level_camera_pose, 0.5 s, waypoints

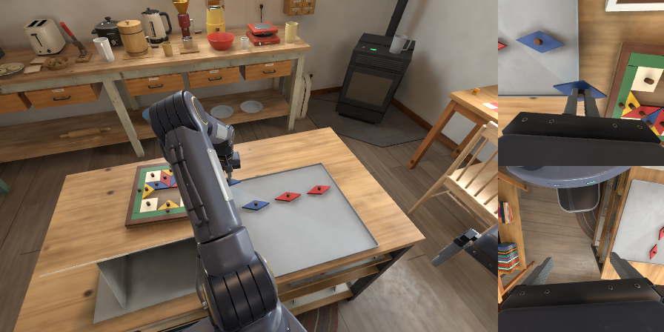R 357 404 113, 0 100 0, -47 0 88, 110. L -89 709 613, 0 100 0, -98 0 -18, 12. Base. Head 62 46. Camera 802, 0 72 69, 100 0 0
R589601278500600500453500588110 L478677403500600500402500482012 B500500500 E500500

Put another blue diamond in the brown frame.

L440678402500600500400500502008
